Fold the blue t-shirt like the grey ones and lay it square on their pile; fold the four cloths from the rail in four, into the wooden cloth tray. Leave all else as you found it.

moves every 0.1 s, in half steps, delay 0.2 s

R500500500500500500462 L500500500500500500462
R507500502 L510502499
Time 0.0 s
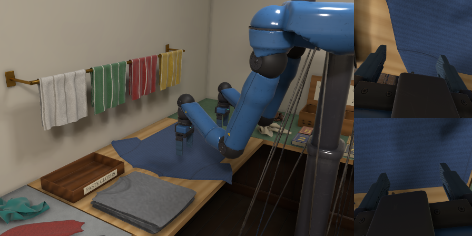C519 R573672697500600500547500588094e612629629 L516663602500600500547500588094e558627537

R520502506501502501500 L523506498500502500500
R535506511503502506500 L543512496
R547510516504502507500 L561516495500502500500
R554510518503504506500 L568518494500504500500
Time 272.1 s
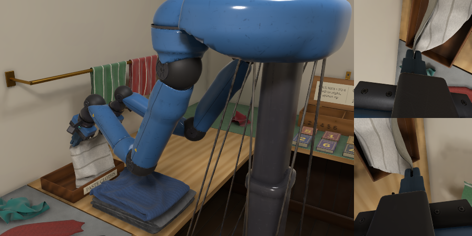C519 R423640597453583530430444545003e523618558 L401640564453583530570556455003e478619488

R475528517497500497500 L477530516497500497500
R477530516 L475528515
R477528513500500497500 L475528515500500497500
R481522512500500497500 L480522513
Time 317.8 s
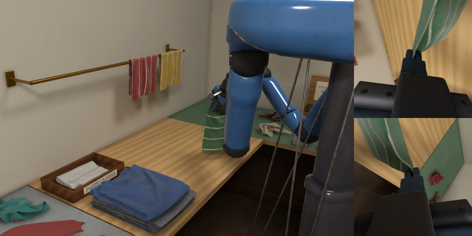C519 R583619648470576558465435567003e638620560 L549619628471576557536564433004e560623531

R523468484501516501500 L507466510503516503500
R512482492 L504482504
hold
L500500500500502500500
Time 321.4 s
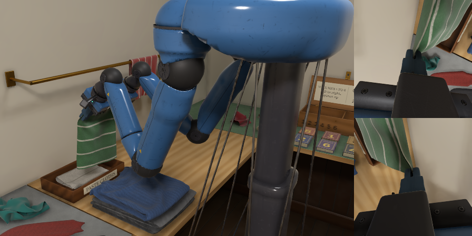C519 R438608589444574536437433540003e527620555 L416608555444575536563567460004e483620488

hold
hold
hold
hold
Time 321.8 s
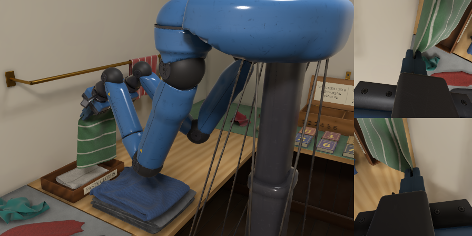C519 R439608589444574536438433541003e527620555 L416608555444575536563567460004e483620488

hold
hold
hold
hold
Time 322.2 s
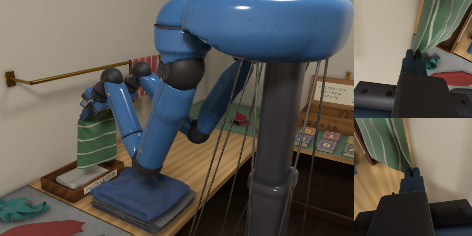C519 R439608589444574536438433540003e527620555 L416608555444575536563567460004e483620488

hold
hold
hold
hold
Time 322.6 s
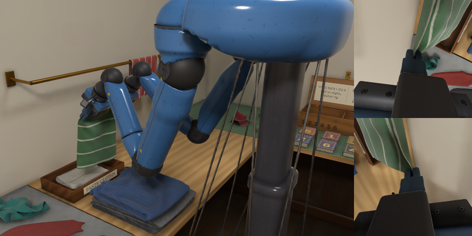C519 R438608589444574536437433540003e527620555 L416608555444575536563567460004e483620488

hold
hold
hold
R494508503500498500500 L499508501500498500500
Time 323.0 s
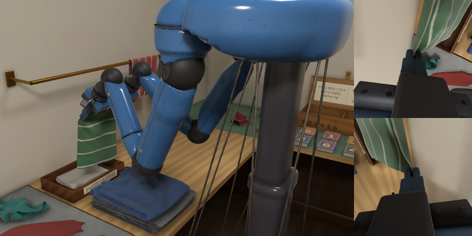C519 R439608589444574536438433540003e527620555 L416608555444575536563567460004e483620488

R488516505499496499500 L494516503499496499500
R483526508499494496500 L491526505497494497500
R478532512499494496500 L488534505499494496500
R478538512497494497500 L488540505499494496500
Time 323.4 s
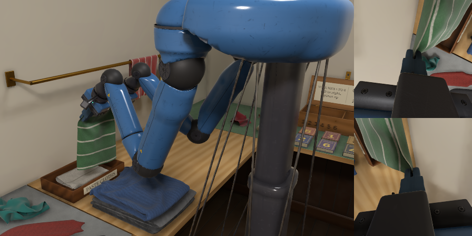C519 R437610590444575535437434540003e527620555 L416610555444575535564566460004e483620488

R481538509497492497500 L488540505499492496500
R486540505499492496500 L493540504497494497500
R490542504 L496542504497494497500
R493544504499498496500 L497544503499496496500
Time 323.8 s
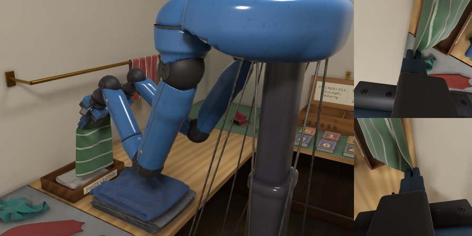C519 R432618592444577531433436538003e527620557 L413618557445577531568564463004e484621487

R496546504499498496500 L497546503499498496500
R496546504497498497500 L496546501499498496500
R496544504497498497500 L496542501499498496500
R491534505499500496500 L493534504499500496500
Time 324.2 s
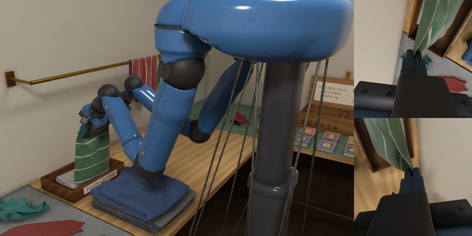C519 R430628593446579529430439537003e529621557 L412628557446579528570561464004e485622485

R486524508 L487526509497502497500
R480518513499502499500 L477518516499504499500
R474516519499504499500 L468516521
R468514521499504499500 L461514525500504497500
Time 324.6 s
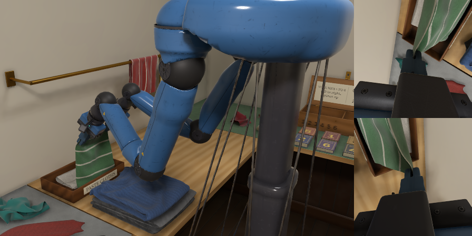C519 R428636595448581527428441537003e529621557 L410636559448581527572558463004e484622485

R465514521500504497500 L458514525499506499500
R467514520500504497500 L459512524500506500500
R471514519500504500500 L464514523500504500500
R474514519500504500500 L467514520499504499500
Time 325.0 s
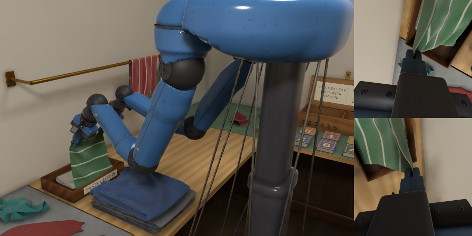C519 R422640599450582528428443540003e523617559 L402640564450582528571557460004e479618489

R474514519499506499500 L468514521500504497500
R472516517 L468516521501504499500
R472518517499504499500 L467518520500504500500
R471518519 L468520519499504499500
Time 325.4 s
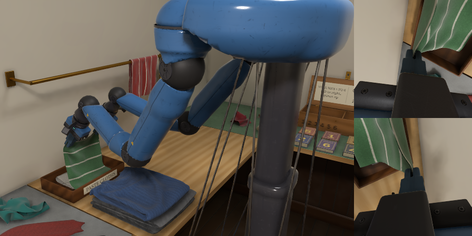C519 R415643604452582530430443543003e517613562 L394643569452583529571556457004e473614494

R472520517500502500500 L469520520
R472524517499502499500 L472522520499500499500
R474524519 L475524517499500499500
R478520515 L480520513
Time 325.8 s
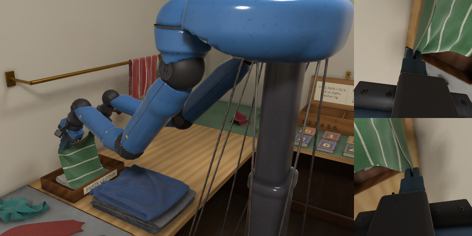C519 R409648608453583530430444545003e511608564 L386648574453583530570556455004e468609498

R484514509 L484516509
R493506504
hold
R501498499499500499500 L501498499499500499500
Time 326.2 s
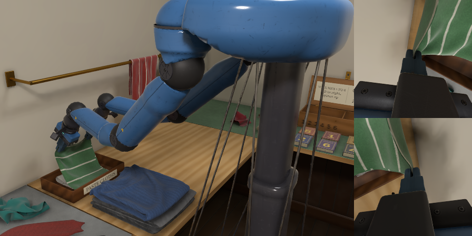C519 R403653611454584530430445546003e506603567 L381653577454584530570555455004e464604501

hold
hold
hold
hold
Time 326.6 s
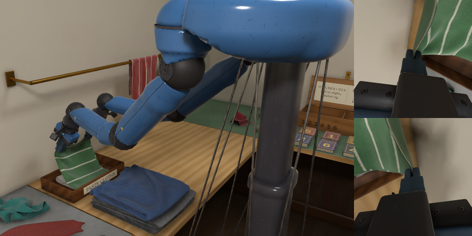C519 R403652611454584530430445546003e505602567 L381653577454584529570554454004e463603502

R501500499
R504500499
hold
hold
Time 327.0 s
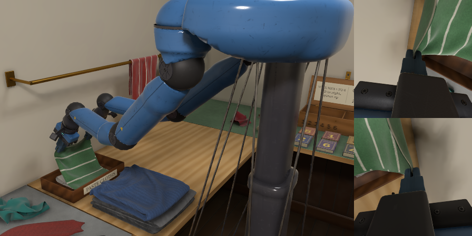C519 R403653611454584529430446546003e505603567 L381653577454584529571554454004e463603502

hold
R501506499 L501508499
R504516496500500497500 L506516497500500497500
R510526493 L512526495
